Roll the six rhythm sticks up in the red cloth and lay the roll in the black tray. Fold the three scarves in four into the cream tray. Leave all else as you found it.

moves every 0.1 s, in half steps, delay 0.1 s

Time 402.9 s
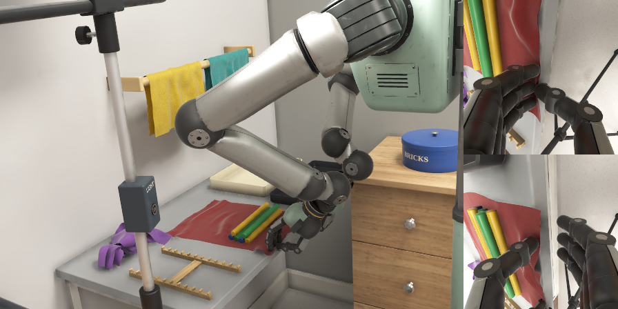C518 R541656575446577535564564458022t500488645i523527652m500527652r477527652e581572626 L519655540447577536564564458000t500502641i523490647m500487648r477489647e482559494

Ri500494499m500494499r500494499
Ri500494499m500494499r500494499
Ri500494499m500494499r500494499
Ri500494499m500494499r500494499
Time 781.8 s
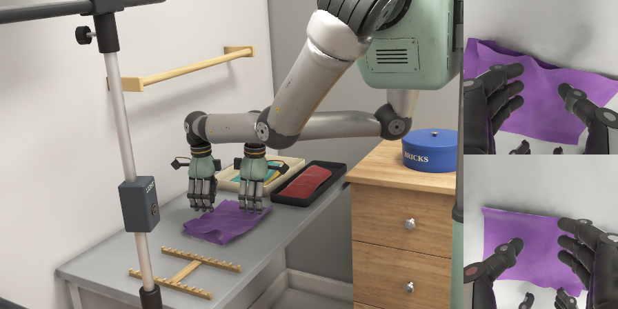C518 R506645584492600506471504404040t500471645i523528647m500528647r477528647e600591576 L472644595501600499539500592040t500530645i523472647m500472647r477472647e522571521

R487508469496534499500 L501510506498520496500
R488506475497530498500 L504508505500516497500
R491504481497522500500 L503506502500512497500
R501498498500500500500 L501498498500500500500
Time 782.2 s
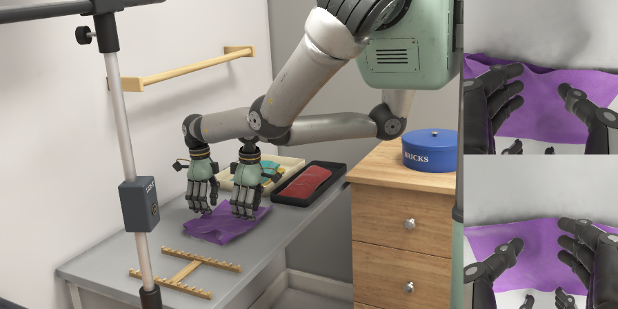C518 R503647578494600504448501414040t500471645i523528647m500528647r477528647e596590574 L472647597504600497553500585040t500530645i523472647m500472647r477472647e519567525

L502494497
hold
hold
hold
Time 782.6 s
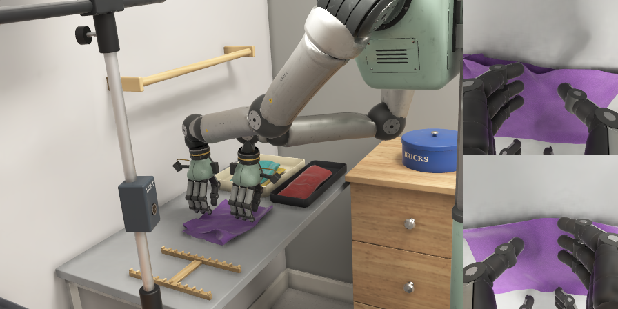C518 R503647578494600504448501414040t500471645i523528647m500528647r477528647e596590574 L472647597504600497553500585040t500530645i523472647m500472647r477472647e519566525

R501500498 L501500498
R501510498498504503500 L504508501500504500500
R500518497497508508500 L508516503500506500500
R498524496498508506500 L506522502500504500500
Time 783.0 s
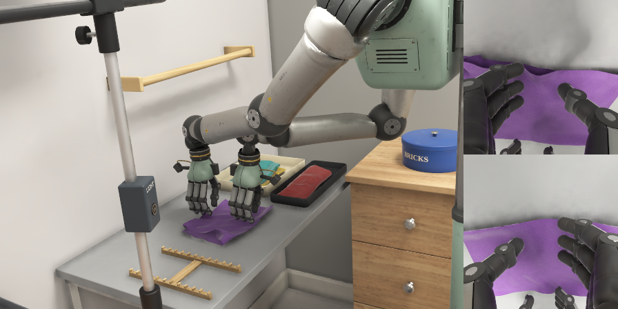C518 R503648578493600503447499415040t500471645i523528647m500528647r477528647e596590574 L472648597504600497554500584040t500530645i523472647m500472647r477472647e518566526

R498522496 L503520500
R500514497500500500500 L504512498
R501502498 L504502498
hold
